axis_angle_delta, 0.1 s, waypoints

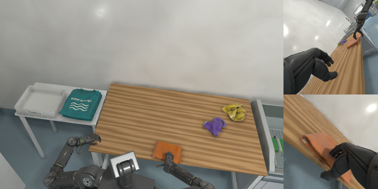R 523 -154 22, 22 4 -97, 96 15 22, 58, tips 13 4 105, 17 75 105, 3 75 105, -11 75 102, -24 77 91. L 436 366 125, 39 -42 -82, -56 60 -58, 24, tips 12 -21 104, 18 -58 105, 3 -58 105, -11 -58 102, -23 -60 92. Base. Camera -393 -199 1651, 67 19 -72, 31 -95 3

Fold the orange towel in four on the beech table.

right position: -0.9 -0.2 -0.4; rotation: 0.15 -0.99 0.07 5.9; gripper: 5.9; thumb: 0.0 0.0 0.0; index: 0.0 0.0 0.0; middle: 0.0 -0.1 0.0; ring: 0.0 -0.1 0.0; little: 0.0 -0.1 0.1
left position: 0.0 0.0 0.0; rotation: -0.86 -0.51 -0.01 0.1; thumb: 0.0 0.0 0.0; index: 0.0 0.0 0.0; middle: 0.0 0.0 0.0; ring: 0.0 0.1 0.0; little: -0.1 0.1 0.0
base: 0.0 0.0 0.0
